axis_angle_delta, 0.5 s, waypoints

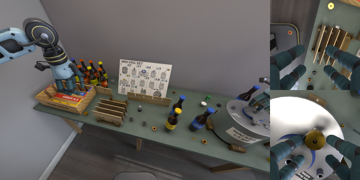R 433 -660 952, 0 1 -100, 22 -98 -1, 35, tips 18 -26 131, 19 25 131, -19 25 131, -19 -25 131. L 438 262 1072, 0 0 -100, 100 0 0, 30, tips 18 23 131, 19 -23 131, -19 -23 131, -19 23 131. Base. Head 0 45. Camera 135 -1 1370, 70 0 -71, 0 -100 0

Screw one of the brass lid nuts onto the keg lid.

right position: 0.5 -0.9 0.0; rotation: -0.01 0.01 1.00 37.4; gripper: 3.5; thumb: 0.0 0.0 0.0; index: 0.0 0.0 0.0; middle: 0.0 -0.1 0.0; ring: 0.0 0.0 0.0
left position: 0.0 0.0 0.0; rotation: -0.93 -0.37 0.04 0.1; gripper: 3.1; thumb: 0.0 0.0 0.0; index: 0.0 0.0 0.0; middle: 0.0 0.0 0.0; ring: 0.0 0.1 0.0
base: 0.0 0.0 0.0
